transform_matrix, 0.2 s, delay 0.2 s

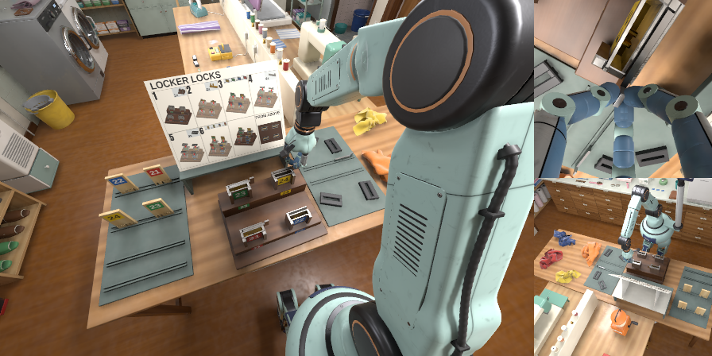R 454 47 172, -3 7 -100, 97 23 -1, 3, tips 0 -12 147, 6 5 146, -7 5 145. Base. Camera 43 201 715, 55 -8 -83, -14 -99 0
matrix: -0.229 0.973 -0.027 0.454 0.971 0.230 0.068 0.047 0.072 -0.011 -0.997 0.172; gripper: 0.003; thumb: 0.000 -0.012 0.147; index: 0.006 0.005 0.146; middle: -0.007 0.005 0.145
base: 0.000 0.000 0.000

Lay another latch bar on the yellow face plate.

matrix: -0.228 0.973 -0.018 0.455 0.972 0.229 0.044 0.048 0.047 -0.008 -0.999 0.169; gripper: 0.000; thumb: 0.000 -0.007 0.143; index: 0.006 0.002 0.144; middle: -0.006 0.002 0.143
